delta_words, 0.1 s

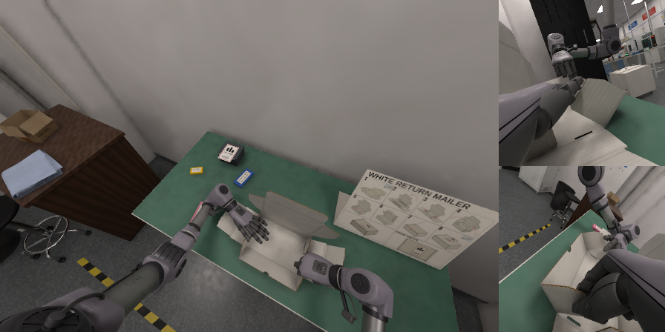R 197 725 36, -4 100 2, -90 -5 44, 0, tips 15 40 125, 21 53 126, 5 54 125, -11 40 65, -27 37 58. L -15 782 178, 21 82 -53, -79 46 40, 28, tips 55 -104 75, 30 -141 100, 5 -154 102, -20 -144 98, -45 -125 79. Base. Camera 1649, 0 81 58, 100 0 0

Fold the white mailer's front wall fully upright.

R right 2 down 3 away 5t504528487i499484493m500489494r500500497l500500498 L left 1 down 4 near 2 tipnear 1 tipleft 2 open 1t500500500i500498497m500501500r500500501l501502503
